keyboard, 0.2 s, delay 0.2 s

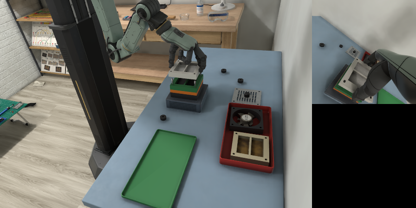R 69 450 841, 1 100 0, 93 -1 -38, 106, tips 19 -7 148, 30 119 151, 8 118 150, -13 52 68. Camera 623, -7 60 80, 99 12 0

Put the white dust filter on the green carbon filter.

> d1 f2 w1 x15
